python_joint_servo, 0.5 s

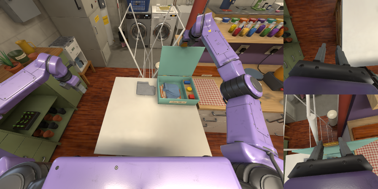R joints 90 28 115 49 35 83 -4, 787 -299 354, 66 -3 -75, -5 -100 0, 50. L joints 87 79 99 110 55 108 -22, 480 374 229, 13 -4 -99, -31 -95 0, 33. Torso joints 842. Base. Head 0 55. Camera 122 0 687, 57 0 -82, 0 -100 0
right.servo_j([1.579, 0.497, 2.002, 0.848, 0.617, 1.449, -0.064])
right.gripper.move(0.050)
left.servo_j([1.525, 1.387, 1.728, 1.924, 0.967, 1.880, -0.382])
left.gripper.move(0.033)
torso.move(0.842)
base.move(0.000, 0.000, 0.000)
head.move(-0.001, 0.959)

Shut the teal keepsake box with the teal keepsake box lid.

right.servo_j([1.563, 0.553, 2.000, 0.951, 0.607, 1.466, -0.026])
right.gripper.move(0.044)
left.servo_j([1.525, 1.390, 1.729, 1.928, 0.967, 1.881, -0.381])
head.move(0.001, 0.959)
